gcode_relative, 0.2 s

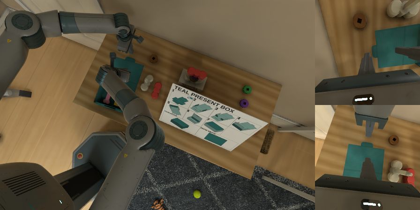R 622 236 51, 39 19 -90, 44 -90 0, 0. L 723 297 47, 1 0 -100, -90 -44 0, 0. Base. Camera 512 -131 1009, 10 11 -99, 70 -72 -1

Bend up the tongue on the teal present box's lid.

T1 G91 G1 X1.1 Y-1.0 Z-19.4
T2 G91 G1 X0.4 Y-1.8 Z-18.4 A0.0 B0.0 C0.0 S3.3
